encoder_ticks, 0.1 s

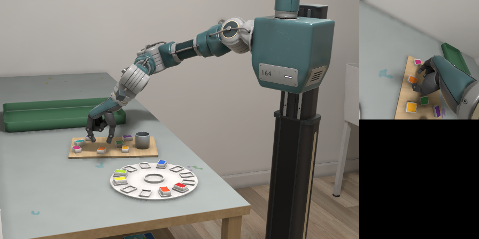R joints 27 68 -37 115 32 -93 93, 475 -384 54, 0 0 -100, 53 -85 0, 20, tips 15 23 125, 15 72 125, 6 44 74, -10 40 66, -21 39 60. Torso joints 689. Base. Camera 1490 767 601, -74 -61 -30, -64 77 3
2357,2822,1625,3354,2412,984,3108,20,15,23,125,15,72,125,6,44,74,-10,40,66,-21,39,60,689,0,0,2048

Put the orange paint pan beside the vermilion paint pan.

2350,2822,1623,3353,2409,994,3108,21,15,22,124,15,72,125,6,44,74,-10,40,66,-21,39,60,689,0,0,2048
